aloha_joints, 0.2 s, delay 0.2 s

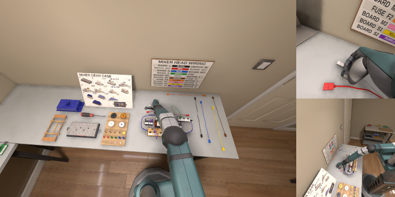R joints -88 89 52 -3 30, 50 726 -4, -30 14 -94, 43 90 0, 0, tips 17 43 107, 19 57 108, 6 44 74. Torso joints 813. Base. Head 82 58. Camera -51 241 931, 7 52 -85, 99 -14 0
[-1.543, 1.561, 0.913, -0.049, 0.528, 0.00, 0.017, 0.043, 0.107, 0.019, 0.057, 0.108, 0.006, 0.044, 0.074, 0.813, 0.000, 0.000, 0.000, 1.432, 1.014]

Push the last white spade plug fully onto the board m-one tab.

[-1.543, 1.502, 0.979, -0.056, 0.528, 0.00, 0.022, 0.066, 0.089, 0.024, 0.034, 0.092, 0.006, 0.044, 0.071, 0.813, 0.000, 0.000, 0.000, 1.431, 1.014]
